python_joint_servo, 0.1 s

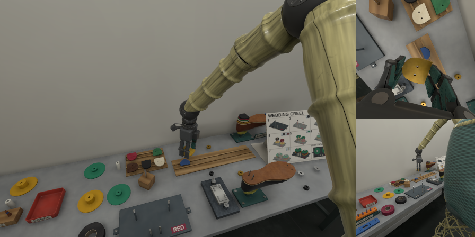R joints 134 4 23 103 -32 -38 -21, 734 -58 165, 0 1 -100, 86 -51 0, 59. Torso joints 688. Base. Camera 140 -2 737, 84 -1 -54, -2 -100 0
arm.servo_j([2.336, 0.078, 0.397, 1.793, -0.552, -0.668, -0.361])
arm.gripper.move(0.059)
torso.move(0.688)
base.move(0.000, 0.000, 0.000)

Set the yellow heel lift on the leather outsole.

arm.servo_j([2.398, 0.118, 0.332, 1.870, -0.517, -0.643, -0.290])
arm.gripper.move(0.049)
